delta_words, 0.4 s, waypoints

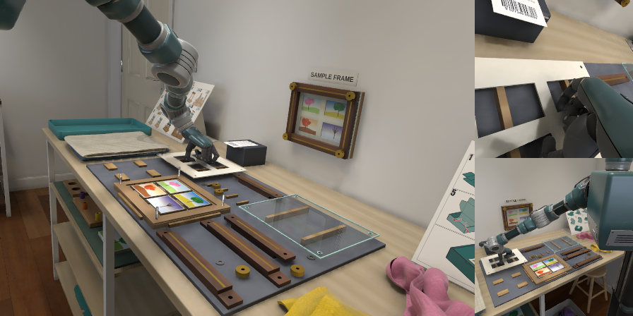R -95 370 1175, -1 100 1, 99 1 -15, 26, tips 16 18 106, 17 76 108, 6 43 74, -10 40 66, -21 39 60. Base. Camera 1188, 3 27 96, 100 -10 0

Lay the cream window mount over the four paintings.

R left 1 up 1 close 7t500505500i500495500m500500500r500500500l501500500 B500500500
